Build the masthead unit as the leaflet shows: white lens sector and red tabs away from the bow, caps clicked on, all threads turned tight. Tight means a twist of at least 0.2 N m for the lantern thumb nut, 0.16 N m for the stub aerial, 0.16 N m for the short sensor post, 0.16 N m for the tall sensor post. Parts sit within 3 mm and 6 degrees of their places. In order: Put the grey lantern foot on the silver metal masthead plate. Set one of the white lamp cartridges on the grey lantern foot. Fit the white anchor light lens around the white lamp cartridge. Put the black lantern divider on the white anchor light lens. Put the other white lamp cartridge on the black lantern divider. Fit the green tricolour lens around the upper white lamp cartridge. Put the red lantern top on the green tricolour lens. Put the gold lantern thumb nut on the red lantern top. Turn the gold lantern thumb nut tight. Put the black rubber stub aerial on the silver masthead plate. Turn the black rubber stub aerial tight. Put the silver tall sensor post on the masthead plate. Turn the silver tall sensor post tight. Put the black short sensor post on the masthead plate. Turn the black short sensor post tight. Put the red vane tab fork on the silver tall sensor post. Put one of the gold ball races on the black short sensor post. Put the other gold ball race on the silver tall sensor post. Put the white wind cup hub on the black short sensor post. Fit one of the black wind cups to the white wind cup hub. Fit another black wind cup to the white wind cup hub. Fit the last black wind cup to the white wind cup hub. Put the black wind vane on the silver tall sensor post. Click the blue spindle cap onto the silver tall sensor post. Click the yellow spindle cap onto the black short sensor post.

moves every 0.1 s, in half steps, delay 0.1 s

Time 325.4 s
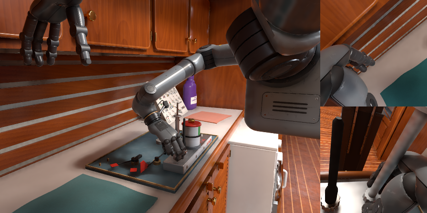C511 R515581439527595514558495419026t516525623i525568625m506567623r487540559e552496494 L455499361500600500586500450096t517513622i529394623m506393625r482393621e538453282

R503498494503378500500m500501501r500500504e435494429
R503500497503378500500r500500505
R506500497503378500500t501499501i500497500m500499501r500500506e464480453
R507500498503380500500t501504500m500499500
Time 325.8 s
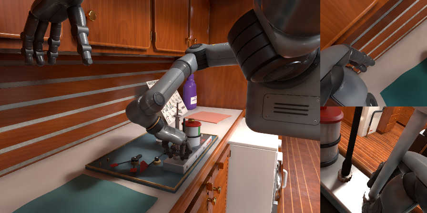C511 R516581439507595530600495494026t516525623i525568625m506568624r487540563e539496480 L455498360500600500586500450096t517513622i529394623m506393625r482393621e538454282

R508498500503394500500t502516496i499492498m500493498r500501500e478458465
R503498500501476501500t503527491i499487496m500488495r500500497e486464476
R497500500500566503500i499488496
R494500500499614501500t501517495i499492498m500494498r500500497e518518531
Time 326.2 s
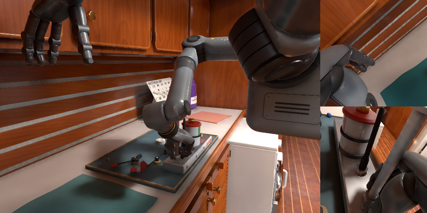C511 R516581439493595531594495535018t517529623i525564624m506564623r487540564e534489473 L456498360499600500586501450096t517513622i529394623m506393625r482393621e538453282

R494500503497622500500t501512497i500495499m500496499r500500497
R496500504499622501500t501510498m500497500
R499500504499620501500t501507498i500497499m500497499r500500497
R497500506499618501500t501505499m500498500
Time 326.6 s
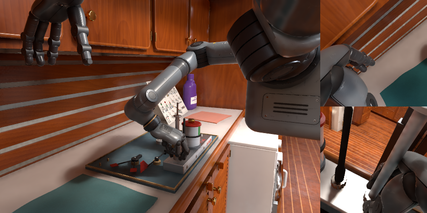C511 R516581439520595524585495448019t516529623i525564624m506565624r487540561e541494482 L455498361500600500586500450096t517513622i529394623m506393625r482393621e538454282

R499502507499618501500t501504499i500499500m500499500r500501498e579494574
R500502508499620501500t501503500m500499500r500502500
R500500508499620501500t501502500i500499500m500499500r500501500e600474566
R503500508499622501500t500501500i500499500m500499500r500499500
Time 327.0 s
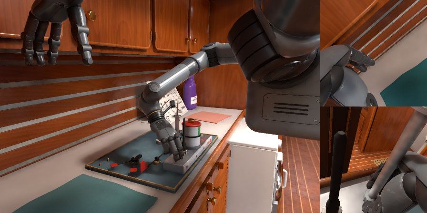C511 R515581439531595500513495401020t517528623i525565625m506565625r487541559e557493498 L455498361500600500586500450096t517513622i529394623m506393625r482393621e538454282

R504500507500602503500t500499500i500500499m500500499e593462541
R503500503499520501500t500498500i500501500m500501500r500499500e520488508
R497502497500432500500t500497500i500501500m500501500
R496502493500386500500i500501500e402538452 Le499504499
